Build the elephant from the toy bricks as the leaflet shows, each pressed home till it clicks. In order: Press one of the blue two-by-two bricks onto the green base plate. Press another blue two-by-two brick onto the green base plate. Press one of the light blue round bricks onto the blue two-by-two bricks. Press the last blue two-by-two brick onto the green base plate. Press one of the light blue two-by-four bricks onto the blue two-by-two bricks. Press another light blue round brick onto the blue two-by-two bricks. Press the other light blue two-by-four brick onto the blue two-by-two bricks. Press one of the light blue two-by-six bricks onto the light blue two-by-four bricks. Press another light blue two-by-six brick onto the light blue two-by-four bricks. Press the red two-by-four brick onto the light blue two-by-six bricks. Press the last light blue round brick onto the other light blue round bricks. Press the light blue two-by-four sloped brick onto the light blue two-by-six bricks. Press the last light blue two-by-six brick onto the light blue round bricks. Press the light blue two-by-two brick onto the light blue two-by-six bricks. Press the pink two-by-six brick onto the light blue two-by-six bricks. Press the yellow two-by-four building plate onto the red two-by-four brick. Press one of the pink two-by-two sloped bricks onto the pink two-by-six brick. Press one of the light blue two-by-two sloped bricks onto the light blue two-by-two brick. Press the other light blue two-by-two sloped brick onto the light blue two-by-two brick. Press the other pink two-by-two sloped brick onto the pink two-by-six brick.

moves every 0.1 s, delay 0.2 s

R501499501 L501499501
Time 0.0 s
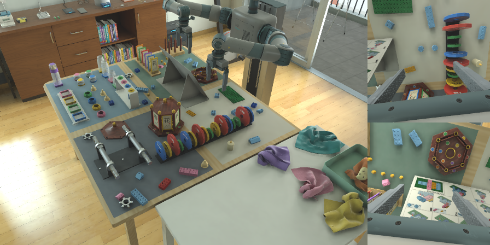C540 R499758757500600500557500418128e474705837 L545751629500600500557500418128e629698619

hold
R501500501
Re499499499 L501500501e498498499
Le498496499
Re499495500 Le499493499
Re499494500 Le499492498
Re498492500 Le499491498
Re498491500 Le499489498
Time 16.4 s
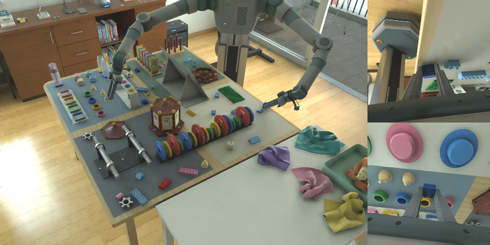C540 R377799669467593482548500412031e433706754 L633809659447571546435500424030e712717688

L503472489487501485500e507464494
L505483485483501479500
L506491482479500476500
L506496480477500474500
L506500479477501474500
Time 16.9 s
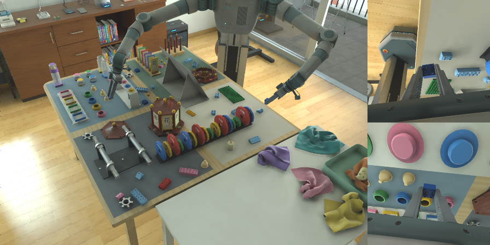C540 R377799669467593482548500412031e433706754 L634800654465588532434501425030e714704686

L506503479477501474500
L507506478477501474500e470486477
L507508478476500474500e465492476
L507508478476500474500e460496475
L507507478476500474500
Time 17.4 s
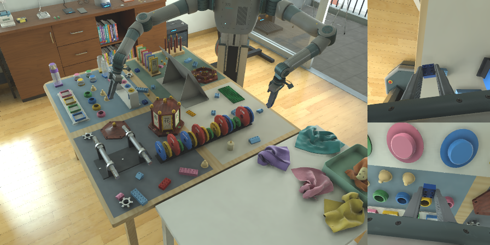C540 R377799669467593482548500412031e434706754 L637802646500600502433501425030e706697678

L507506478476501474500
L506505479476501474500
R501498501 L506504479476501474500
L505503480477501475500
L504503484480500480500
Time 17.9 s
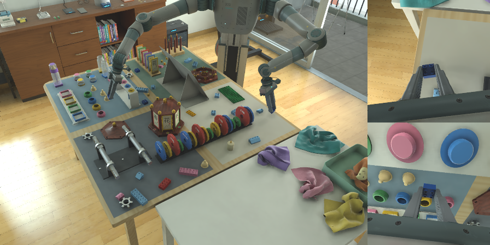C540 R377799669467593482548500412031e433706754 L639805637532591472433501426030e691698671

L503504489485500485500
L503503495
L502501498496500496500
L502500500
hold
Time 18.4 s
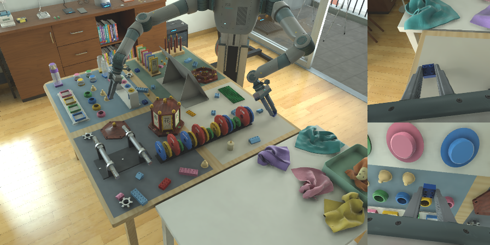C540 R377799669467593482548500412031e433706754 L640806632552572454433500426030e674706666

hold
hold
L501507501
L501514501
L501517501499500500500
L501514500
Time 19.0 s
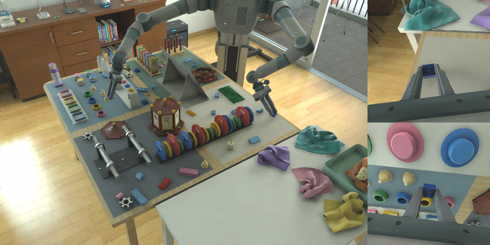C540 R377799669467593482548500412031e433706754 L640807632552572453433500426031e673707666

L501509500
L502504501500500500519
Le497499499
L502503501
hold
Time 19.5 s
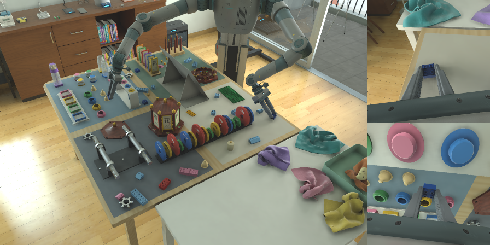C540 R377799670467593482548500412031e433706754 L640811632553571453433500426042e671710666

L500498502501500501500
L498495503504500505500
L497490505508500509500
L495485506513500515500
L495482506518500520500
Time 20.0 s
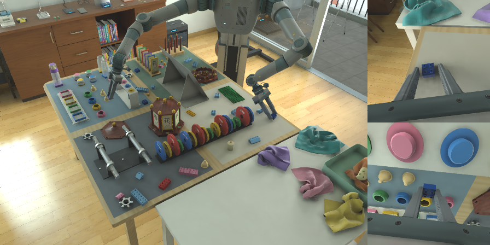C540 R377799669467593482548500412031e433706754 L640812632552572454433500426050e672709666

L497483504521500524500
L500486501523500526500
L503488499523500526500
L504488497522500526500
L503489497518500522500
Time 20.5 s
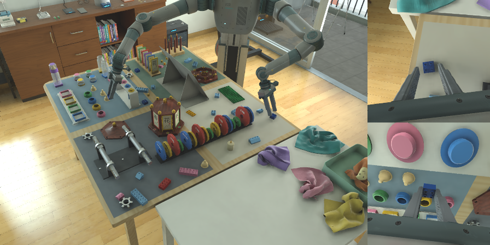C540 R377799669467593482548500412031e433706754 L639807634530592474433501426050e689699670

L502491497514500518500
L501494499509500511500
hold
hold
hold
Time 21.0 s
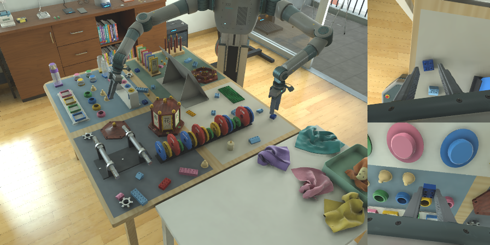C540 R377799669467593482548500412031e433706754 L640803632502600499433500426050e702697676

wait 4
L502499501
hold
hold
Re502497494
Re502493492
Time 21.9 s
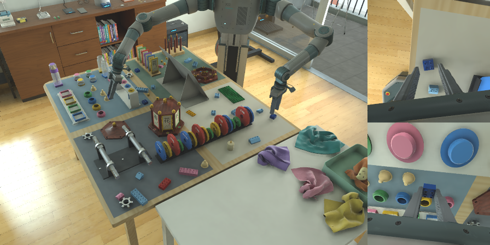C540 R377799669467593482548500412031e433706754 L640803633500600500433500426050e703697676

Re502490491
Re502489490
Re502488489
Re503487490
Re503488488
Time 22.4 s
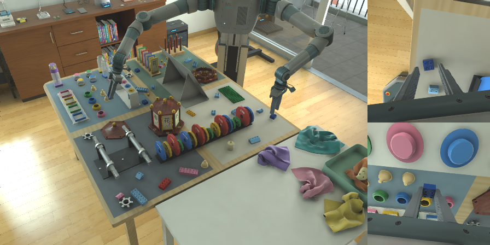C540 R377799669467593482548500412031e433702752 L640803633500600500433500426050e703697676

Re504488489
Re504490488
hold
hold
hold
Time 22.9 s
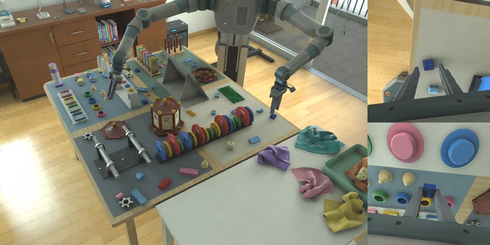C540 R377799669467593482548500412031e434697749 L640802633500600500433500426050e703697676

hold
R504491502 L501512501500500501500
R509481502 L501525502500499501500e493513498
R520464504 L502531502
R531449505e488464522 L501527501
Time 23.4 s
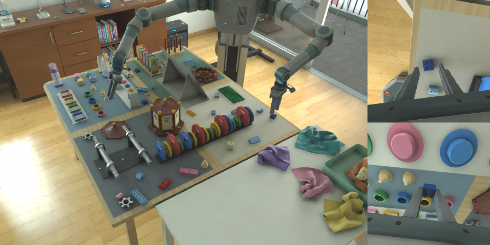C540 R377798669467593482548500412031e434696749 L640804633500600500433500426050e703697676

R542440507e488461529 L502517501
R551438509e490463529 L501508501499500500460
R561445510e492471527 L501501501499500500460
R570454511e495476520 L500500501500501500460
R576462511 L500500501500501500490
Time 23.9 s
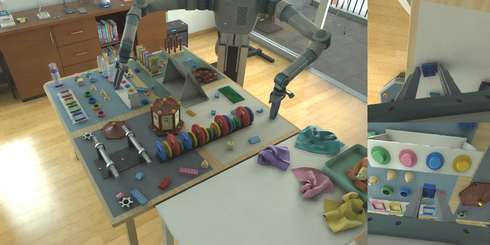C540 R391778671467592482548500412031e429683760 L640813633500600500434500425031e700702676

R579466512 L501500500500501500490
R581468512 L501499501500500500490
R581468512501500499500 L501497501
R582468512e505483488 L501492501
R581468512 L501485501
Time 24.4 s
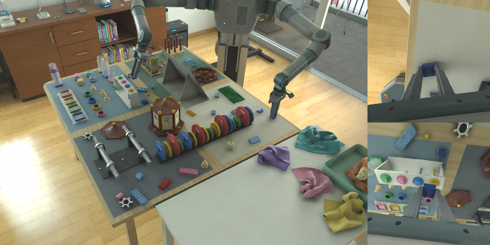C540 R422763675466592481548500412031e427675768 L640813633500600500433500426030e700702676

R581469513 L501475501
R581469513 L501468501
R581469513e514477467 L500468500
R581469513e519474460 L501475501
R582471513e524471455 L500485500
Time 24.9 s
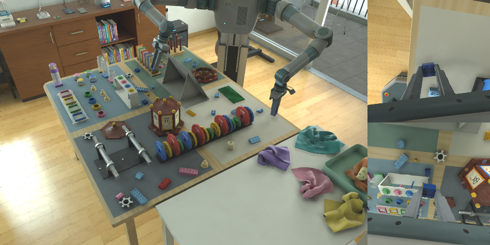C540 R454750680467592481548500412031e429668762 L640805633500600500433500426030e702699676

R582473512 L500492501
R583481513 L500497501
R584489513
R585498513e549482434
R584506513e555487432
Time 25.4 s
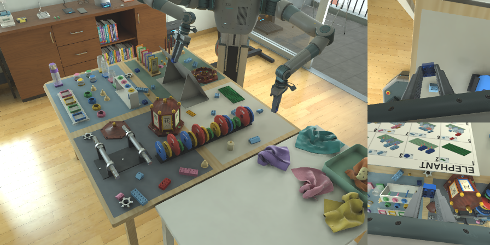C540 R487740684467592481548500412031e439658745 L640800633500600500433500426030e704696677

R579520512e559499432
R574535512e560514433
R568547512
R566552511
R564555511
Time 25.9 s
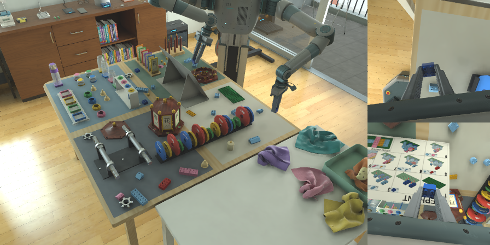C540 R522749689466592482548500412031e466656713 L640800633500600500433500426030e704696677

R564555511
R564555511e569550459
R564555511e571551466
R564555510e571551472 Le497499498
R564555511
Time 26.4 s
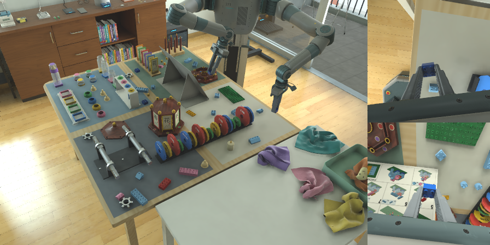C540 R548771693467593482548500412031e494675693 L640800633500600500433500426030e704696677

R563555510
R563555511
R559553510
R554550509
R539541507
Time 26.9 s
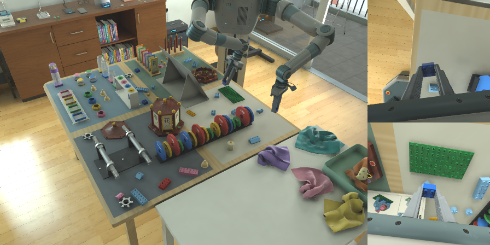C540 R572792696467593483548501412031e517692687 L640800633500600500433500426030e704695677

R523531505
R510518503
hold
hold
hold
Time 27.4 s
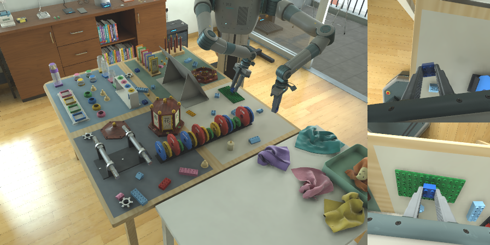C540 R585807698467593482548500412031e533707688 L640800633500600500433500426030e703695677

hold
hold
R499499501
R497500501 L498498501
hold
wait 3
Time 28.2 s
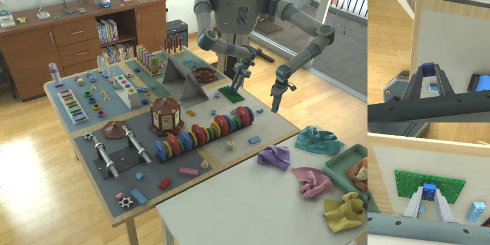C540 R584807698467593482548500412031e533708688 L640800633500600500433500426030e703695676

R499502501
R499505501500500501500
R498506501
R499506501
R499507501
R499508501
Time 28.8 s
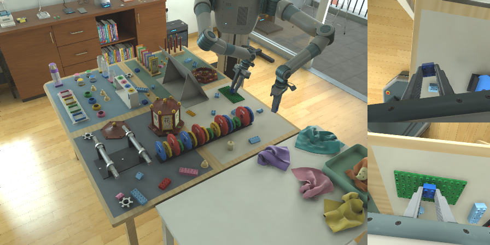C540 R584809698467593482548500412031e534709688 L640800633500600500433500426030e703695676

R499511501
R499514501 L499499501
R499510501
R499506501
R499504501
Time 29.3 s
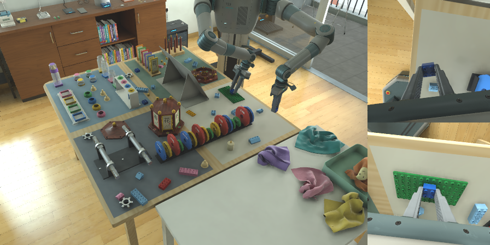C540 R584809698466592481548500412031e534709689 L640800633500600500433500426030e703695676

hold
hold
hold
R500499501
R501496501
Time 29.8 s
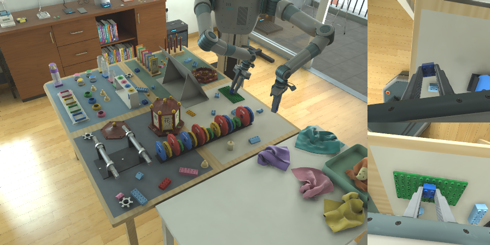C540 R584809698466592482548501412031e534709689 L640800633500600500433500426030e703695676

R501495501
R500496501
R499499502
R499503502
R499506502
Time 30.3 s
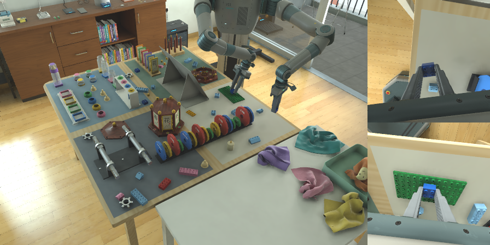C540 R584809698467593482548500412031e534709688 L640800633500600500433500426030e703695676

R500508501
R500510501
R500511501
R500505501
R499501501
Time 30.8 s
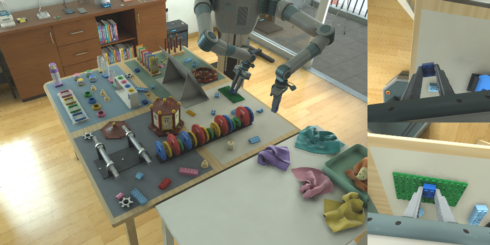C540 R584810698466592482548500412031e535710689 L640800633500600500433500426030e703695676

R499500501
hold
hold
hold
R499499501500500499510
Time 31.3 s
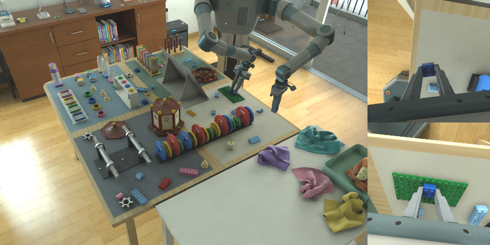C540 R584810698466592482548500412031e535710689 L640800633500600500433500426030e703695676

hold
hold
R500497501
R500489501
R498479501500501500500 L498499503
